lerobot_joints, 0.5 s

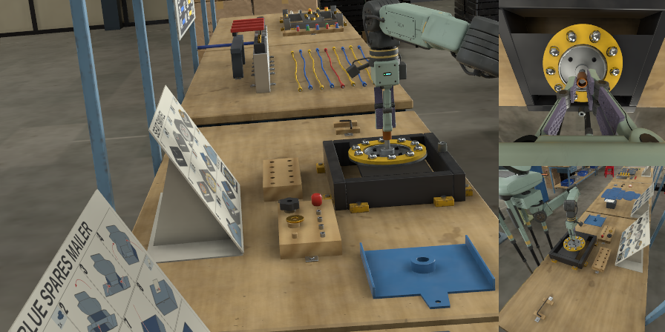R joints -52 112 74 120 63 93 -71, 600 -90 144, 0 0 -100, 0 -100 0, 17. Torso joints 617. Base. Camera 856 1699 614, 4 -96 -29, -100 -1 -9
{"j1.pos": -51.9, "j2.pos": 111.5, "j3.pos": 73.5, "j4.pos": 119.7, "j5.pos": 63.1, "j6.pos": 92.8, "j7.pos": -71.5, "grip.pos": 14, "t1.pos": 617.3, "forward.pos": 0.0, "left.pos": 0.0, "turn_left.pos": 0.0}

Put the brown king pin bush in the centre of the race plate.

{"j1.pos": -51.9, "j2.pos": 110.8, "j3.pos": 74.9, "j4.pos": 120.7, "j5.pos": 64.5, "j6.pos": 91.7, "j7.pos": -71.9, "grip.pos": 0, "t1.pos": 617.3, "forward.pos": 0.0, "left.pos": 0.0, "turn_left.pos": 0.0}
